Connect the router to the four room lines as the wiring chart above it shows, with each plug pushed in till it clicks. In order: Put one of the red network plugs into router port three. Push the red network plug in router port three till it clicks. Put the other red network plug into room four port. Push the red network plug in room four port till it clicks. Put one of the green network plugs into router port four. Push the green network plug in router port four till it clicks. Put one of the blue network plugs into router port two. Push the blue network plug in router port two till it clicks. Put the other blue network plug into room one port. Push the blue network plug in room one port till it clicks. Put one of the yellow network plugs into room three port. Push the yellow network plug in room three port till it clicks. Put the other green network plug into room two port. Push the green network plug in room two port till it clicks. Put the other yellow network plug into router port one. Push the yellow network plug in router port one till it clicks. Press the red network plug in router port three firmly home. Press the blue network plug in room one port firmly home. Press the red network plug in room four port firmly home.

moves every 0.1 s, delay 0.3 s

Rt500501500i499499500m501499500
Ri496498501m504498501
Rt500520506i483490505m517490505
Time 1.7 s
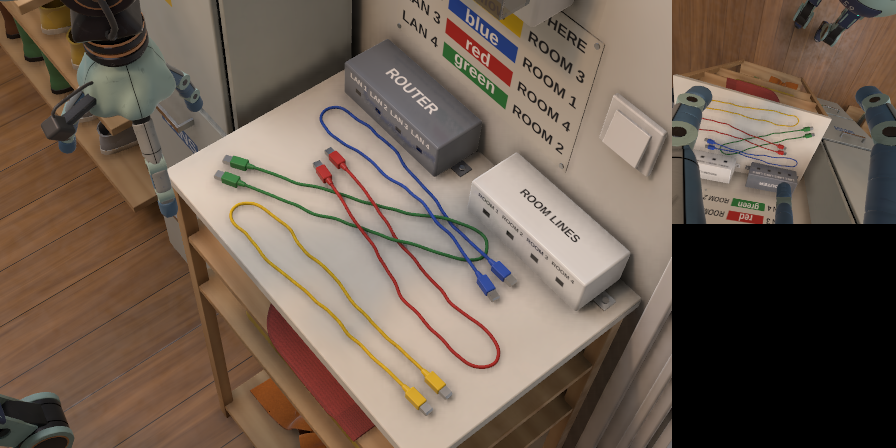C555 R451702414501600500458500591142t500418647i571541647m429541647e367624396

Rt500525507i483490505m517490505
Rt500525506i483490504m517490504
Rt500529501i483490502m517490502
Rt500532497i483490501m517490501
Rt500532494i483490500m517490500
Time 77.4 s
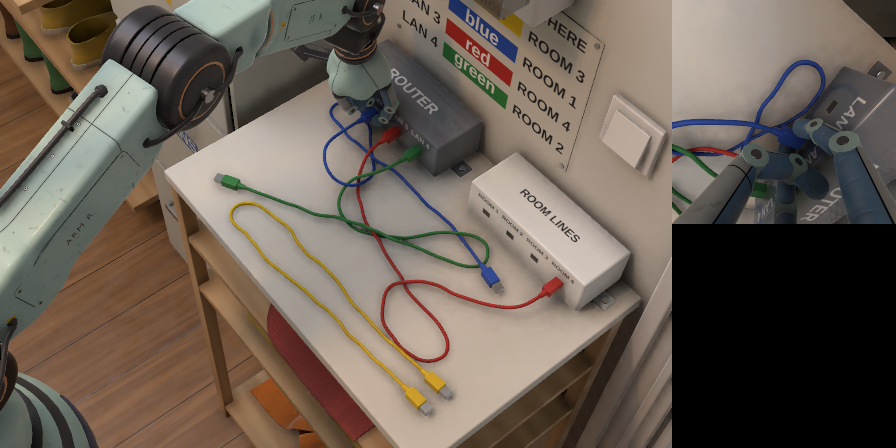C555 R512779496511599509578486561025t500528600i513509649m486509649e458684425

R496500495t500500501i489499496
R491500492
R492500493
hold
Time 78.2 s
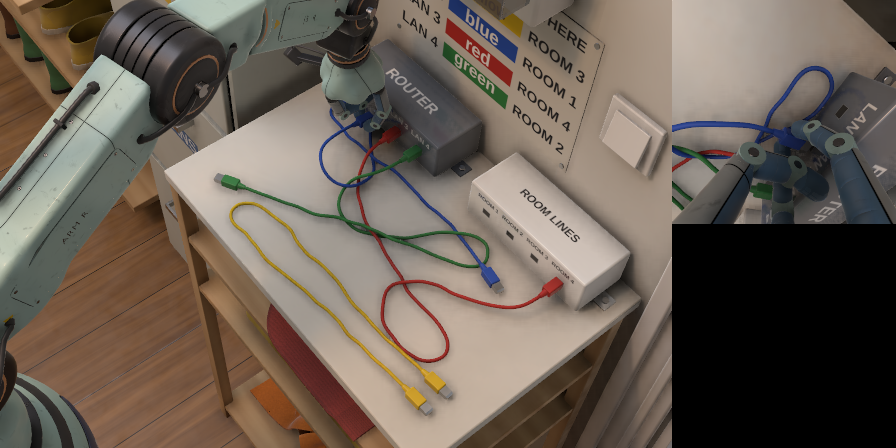C555 R510779494511599508578486561024t500528601i511510650m485506649e457681424

Rt500500501i505503500m495503500
Ri508504500m492504500
Ri508505500m492505500
Ri507505501m492505501
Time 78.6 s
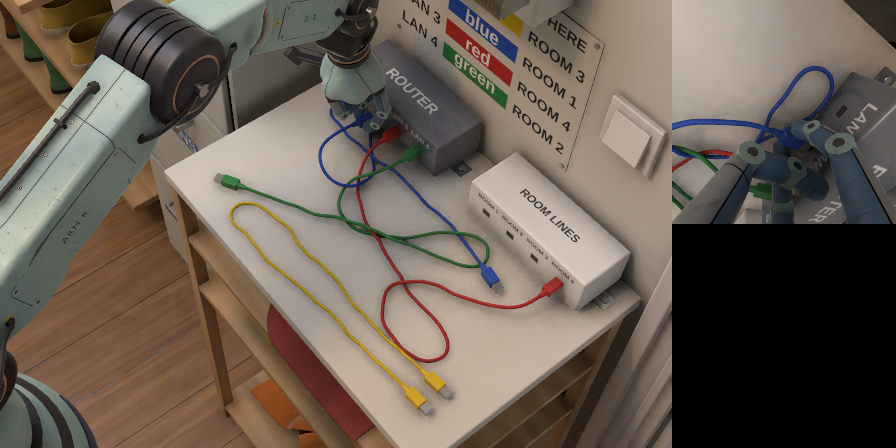C555 R510779494511599508578486561024t500528601i511510650m485506649e457681424

Ri502500499m499502499
Rt500500501i500497498m503500499
Ri499496497m504500498
hold
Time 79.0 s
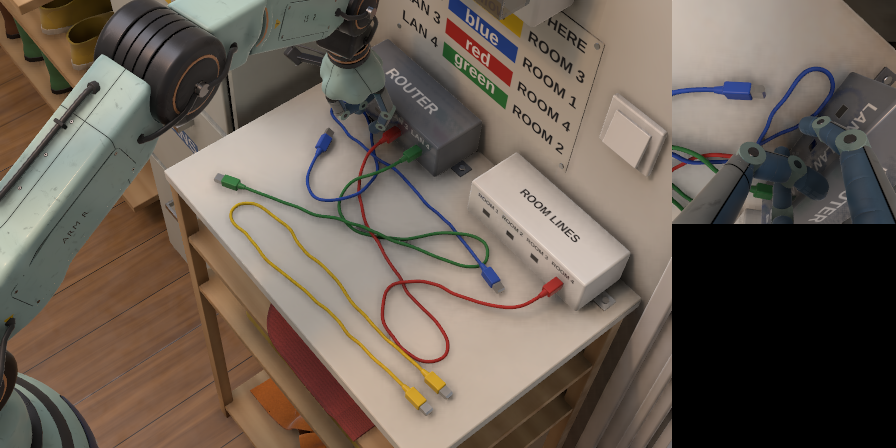C555 R510779494511599508578486561038t500528602i520516650m476511649e457681424

hold
hold
R491491498501500498500
R482482495503500495500
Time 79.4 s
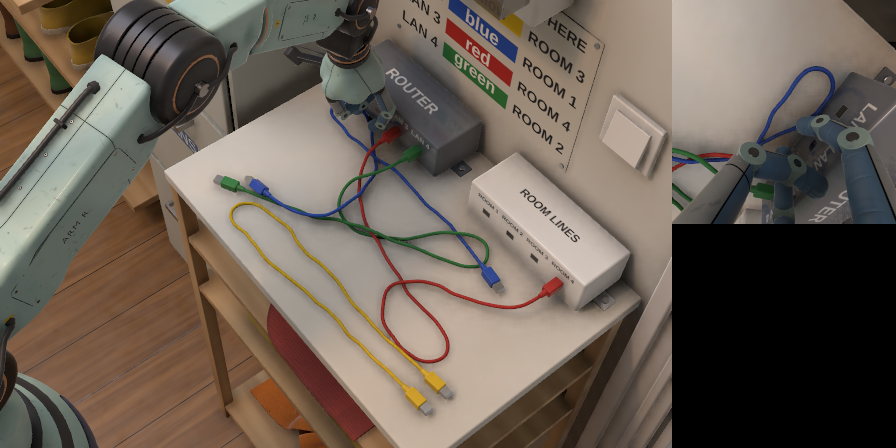C555 R510779494511599508578486561033t500528603i519512647m480511647e457681424

R476476494506500492500
R474476493508500490500
R474476493509500489500
R477479493508500490500
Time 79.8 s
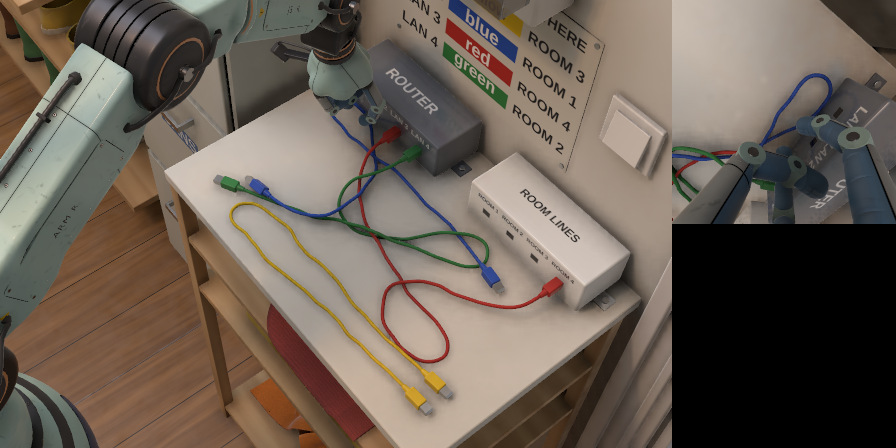C555 R504773492518598513577478560033t500528603i519512647m480511647e452669421

R481483495506500492500
R487488497504500495500
R493493499
hold
